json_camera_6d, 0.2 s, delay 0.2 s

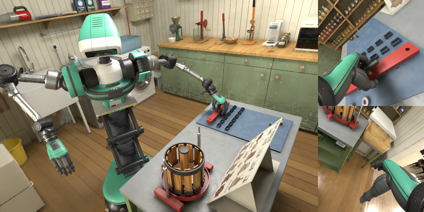R -446 283 940, 10 86 50, 66 32 -68, 96, tips 15 -12 123, 21 105 125, 4 106 125, -12 107 122, -28 104 102. L 430 39 1379, 10 86 51, -76 -26 59, 43, tips 15 -17 124, 21 -76 126, 4 -76 125, -12 -76 122, -28 -79 109. Base. Camera 808, -10 -86 -50
{"right": {"position": [-0.446, 0.283, 0.940], "rotation": [0.747, -0.395, 0.535, 0.658, 0.321, -0.681], "gripper": 0.096, "thumb": [0.015, -0.012, 0.123], "index": [0.021, 0.105, 0.125], "middle": [0.004, 0.106, 0.125], "ring": [-0.012, 0.107, 0.122], "little": [-0.028, 0.104, 0.102]}, "left": {"position": [0.430, 0.039, 1.379], "rotation": [-0.637, 0.448, -0.628, -0.764, -0.256, 0.592], "gripper": 0.043, "thumb": [0.015, -0.017, 0.124], "index": [0.021, -0.076, 0.126], "middle": [0.004, -0.076, 0.125], "ring": [-0.012, -0.076, 0.122], "little": [-0.028, -0.079, 0.109]}, "base": [0.000, 0.000, 0.000]}

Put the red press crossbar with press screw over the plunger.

{"right": {"position": [-0.446, 0.284, 0.940], "rotation": [0.747, -0.395, 0.535, 0.658, 0.320, -0.681], "gripper": 0.096, "thumb": [0.015, -0.012, 0.123], "index": [0.021, 0.105, 0.125], "middle": [0.004, 0.106, 0.125], "ring": [-0.013, 0.107, 0.122], "little": [-0.028, 0.104, 0.102]}, "left": {"position": [0.430, 0.039, 1.379], "rotation": [-0.636, 0.448, -0.628, -0.764, -0.257, 0.592], "gripper": 0.031, "thumb": [0.015, -0.023, 0.124], "index": [0.021, -0.067, 0.126], "middle": [0.004, -0.068, 0.125], "ring": [-0.012, -0.067, 0.122], "little": [-0.028, -0.072, 0.109]}, "base": [0.000, 0.000, 0.000]}
